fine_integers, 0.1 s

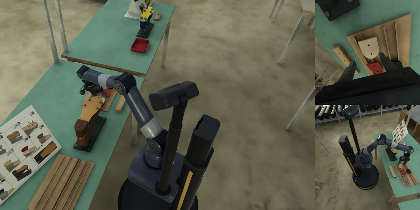R 575 -149 70, -23 -27 -94, 94 17 -28, 69. Base. Camera -262 831 1318, 28 -64 -72, -88 -48 8
57539,-14892,6993,-19310,-23982,5635,6893,0,0,0

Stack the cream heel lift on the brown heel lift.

57839,-14774,6112,-19319,-24029,5662,6893,6,-11,1
